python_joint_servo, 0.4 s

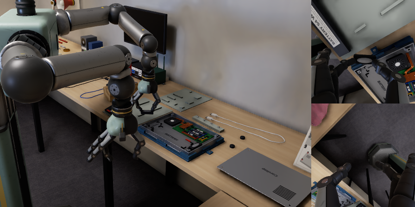R joints 141 78 -139 135 -85 7 -37, 354 -381 960, 0 -1 -100, -100 0 0, 59, tips 0 -39 145, 23 102 129, 0 38 146, -23 103 129. L joints 97 29 -111 99 -72 5 -24, 507 143 863, -5 0 -100, 100 -7 -5, 40, tips 0 31 145, 23 -82 143, 0 -27 146, -23 -82 143. Torso joints 724. Base. Camera 294 -1225 1532, 17 89 -42, 98 -17 2
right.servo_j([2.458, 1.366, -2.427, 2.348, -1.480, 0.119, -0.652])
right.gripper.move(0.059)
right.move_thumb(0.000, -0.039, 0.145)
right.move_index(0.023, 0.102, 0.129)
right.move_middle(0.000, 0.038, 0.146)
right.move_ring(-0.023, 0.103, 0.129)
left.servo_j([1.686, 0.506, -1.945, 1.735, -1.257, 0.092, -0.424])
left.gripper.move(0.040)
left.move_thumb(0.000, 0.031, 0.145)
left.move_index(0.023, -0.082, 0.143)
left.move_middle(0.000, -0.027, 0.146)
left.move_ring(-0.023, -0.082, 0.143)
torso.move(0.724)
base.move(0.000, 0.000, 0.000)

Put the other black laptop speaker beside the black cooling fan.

right.servo_j([2.455, 1.365, -2.428, 2.348, -1.477, 0.116, -0.651])
right.gripper.move(0.061)
right.move_thumb(0.000, -0.040, 0.145)
right.move_ring(-0.023, 0.102, 0.129)
left.servo_j([1.672, 0.383, -1.953, 1.634, -1.210, 0.074, 0.049])
left.gripper.move(0.025)
left.move_thumb(0.000, 0.027, 0.143)
left.move_middle(0.000, -0.021, 0.145)
torso.move(0.726)
